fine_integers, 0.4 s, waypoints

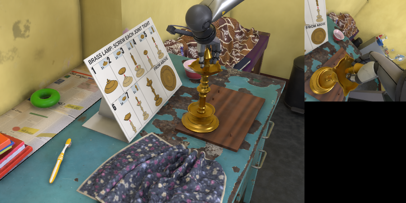R 491 -312 243, -1 -2 -100, -63 -77 2, 26, tips 12 20 104, 17 59 105, 4 58 106, -10 59 102. Base. Camera 750 629 734, -8 -83 -55, -100 9 1
49145,-31248,24282,29412,-10516,-6,2573,1237,2010,10443,1734,5850,10524,372,5836,10553,-1049,5895,10224,0,0,0

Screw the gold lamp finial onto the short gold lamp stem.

49247,-30942,24361,30798,5697,26,2561,1234,2022,10443,1736,5881,10530,373,5828,10556,-1048,5902,10221,2,-11,-3
